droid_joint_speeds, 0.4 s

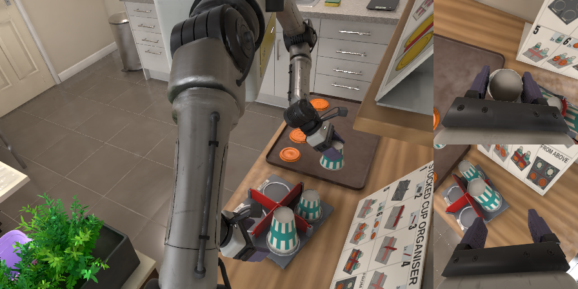R joints 19 67 -122 127 -65 -60 -76, 88 -252 209, 59 38 -71, 54 -84 0, 78. L joints 18 43 -92 116 -32 -70 -85, 284 149 169, 72 -10 -68, -14 -99 0, 58. Torso joints 651. Base. Camera 190 -671 896, -27 71 -65, 96 26 -11

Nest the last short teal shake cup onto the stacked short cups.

[0.00, 0.00, 0.00, 0.00, 0.00, 0.00, 0.00, 0.17, 0.03, -0.40, -0.22, 0.04, -0.02, -0.18, -0.37, 0.39, 0.000, 0.000, 0.000, 0.000]
